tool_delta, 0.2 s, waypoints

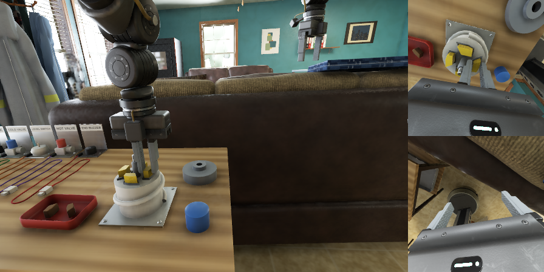R 400 -4 825, 0 100 0, 77 0 64, 110. L -134 208 401, 0 100 0, 100 0 -8, 19. Camera 311, -2 33 94, 100 5 0

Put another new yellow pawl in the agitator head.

L500500499500500500509
